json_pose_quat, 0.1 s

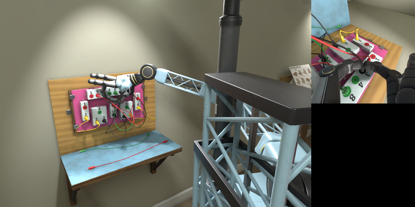R -471 750 1055, -85 22 -48, -52 -23 82, 1, tips 0 -14 158, 30 125 157, 0 10 160, -30 125 157. Base. Camera -369 -365 1342, 15 95 -29, 99 -16 -1
{"arm": {"position": [-0.471, 0.750, 1.055], "rotation": [0.233, 0.641, -0.573, -0.454], "gripper": 0.001, "thumb": [0.000, -0.014, 0.158], "index": [0.030, 0.125, 0.157], "middle": [0.000, 0.010, 0.160], "ring": [-0.030, 0.125, 0.157]}, "base": [0.000, 0.000, 0.000]}

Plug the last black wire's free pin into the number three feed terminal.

{"arm": {"position": [-0.475, 0.755, 1.053], "gripper": 0.000, "thumb": [0.000, -0.011, 0.158], "middle": [0.000, 0.004, 0.161], "ring": [-0.030, 0.124, 0.157]}}
